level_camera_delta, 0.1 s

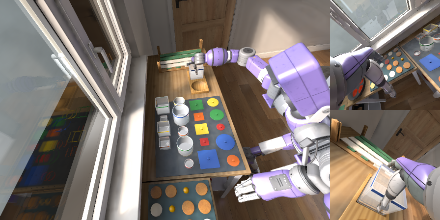R 128 818 1075, 0 98 18, -6 -18 98, 96, tips 6 -18 119, 21 118 117, 4 109 121, -13 109 119. L 214 577 119, 0 100 0, 100 0 5, 96, tips 15 12 123, 21 -106 124, 4 -106 125, -13 -107 122. Base. Camera 915, -11 77 63, 99 13 0

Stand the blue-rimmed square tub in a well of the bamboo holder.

R497478492500498500500t500497498i500503498m500502499r500502500 L500500500 B500500500
